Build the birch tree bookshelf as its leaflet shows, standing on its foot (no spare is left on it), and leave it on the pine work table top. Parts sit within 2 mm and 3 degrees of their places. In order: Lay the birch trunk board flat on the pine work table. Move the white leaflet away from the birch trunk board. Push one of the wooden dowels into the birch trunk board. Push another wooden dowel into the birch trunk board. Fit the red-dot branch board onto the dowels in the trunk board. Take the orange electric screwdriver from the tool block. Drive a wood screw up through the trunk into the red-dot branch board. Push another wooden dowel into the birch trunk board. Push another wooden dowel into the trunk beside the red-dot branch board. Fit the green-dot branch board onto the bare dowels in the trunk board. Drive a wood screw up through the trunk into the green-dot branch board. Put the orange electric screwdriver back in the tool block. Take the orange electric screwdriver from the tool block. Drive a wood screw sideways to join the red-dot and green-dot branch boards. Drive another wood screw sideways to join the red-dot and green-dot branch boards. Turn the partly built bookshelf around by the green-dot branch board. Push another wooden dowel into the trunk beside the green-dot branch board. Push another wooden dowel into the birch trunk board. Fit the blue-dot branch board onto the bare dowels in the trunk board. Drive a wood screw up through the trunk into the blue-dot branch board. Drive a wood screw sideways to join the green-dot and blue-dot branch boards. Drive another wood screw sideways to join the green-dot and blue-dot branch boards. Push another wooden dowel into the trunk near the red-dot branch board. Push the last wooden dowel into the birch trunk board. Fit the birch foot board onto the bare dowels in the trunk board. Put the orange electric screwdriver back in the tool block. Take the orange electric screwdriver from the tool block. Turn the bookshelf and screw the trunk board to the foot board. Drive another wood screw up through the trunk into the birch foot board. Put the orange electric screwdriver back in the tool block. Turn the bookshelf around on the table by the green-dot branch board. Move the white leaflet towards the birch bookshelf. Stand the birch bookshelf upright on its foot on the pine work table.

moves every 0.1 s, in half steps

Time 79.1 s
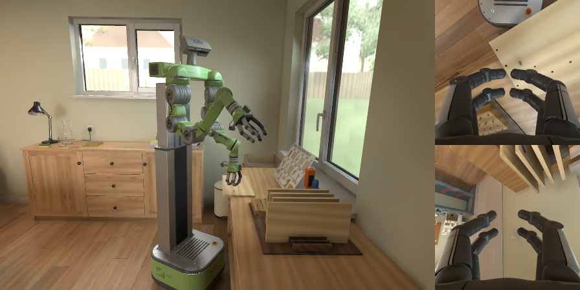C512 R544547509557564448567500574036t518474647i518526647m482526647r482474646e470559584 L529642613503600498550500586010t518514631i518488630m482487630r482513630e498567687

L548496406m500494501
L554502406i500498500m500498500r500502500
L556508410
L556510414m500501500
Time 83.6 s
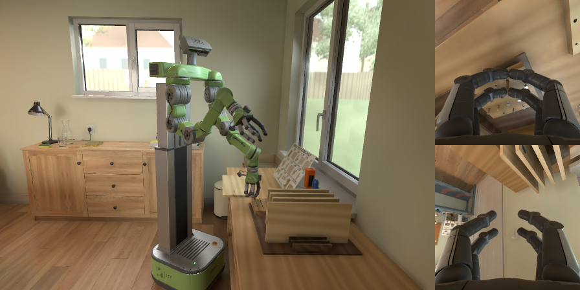C512 R544548508557564449567500574036t518474647i518526647m482526647r482474646e470559584 L551645577503600498549500587000t518508630i518495630m482492631r482509631e518558645

hold
hold
L500476506
L500456514
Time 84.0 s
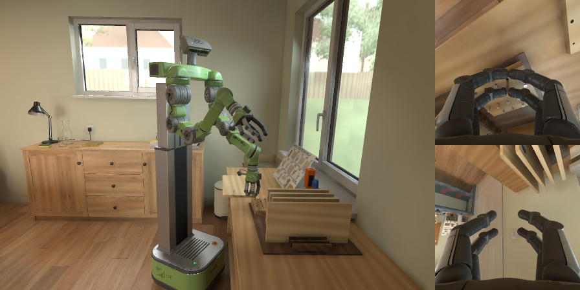C512 R544548508557564449567500574036t518474647i518526647m482526647r482474646e470559584 L552642578503600498549500587000t518508630i518495630m482492631r482509631e518558646

L500450532
L500458554
L502474578
L500488594
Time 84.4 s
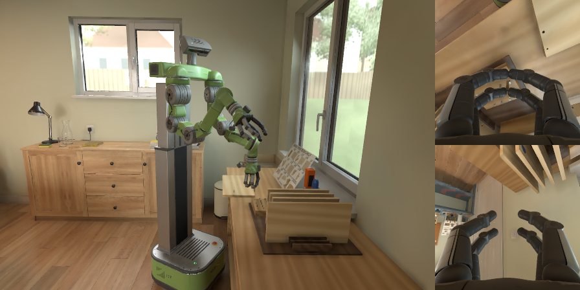C512 R544548508557564449567500574036t518474647i518526647m482526647r482474646e470559584 L552635590504600497549500587000t518508630i518495630m482492631r482508631e515559657

L496498604502502500500
L494500606
L490502606e464522586
L486500606
